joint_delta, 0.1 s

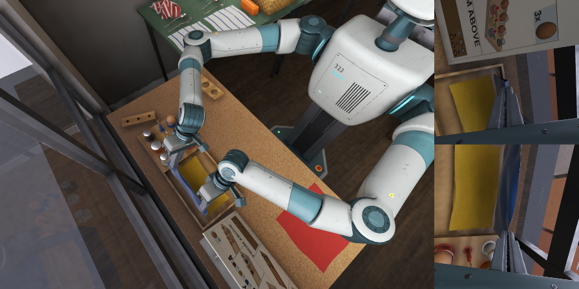R joints 86 39 -83 95 64 -80 -32, 765 -230 147, 46 -1 -89, 89 -2 46, 2. L joints 90 10 -89 80 -117 81 -19, 771 -29 145, 47 -1 -88, 88 -2 47, 2. Torso joints 657. Base. Camera 798 84 892, -27 -33 -91, -77 64 -1

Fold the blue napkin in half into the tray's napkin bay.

R497501500499496506500501 L498501499500495495502501 B500500500
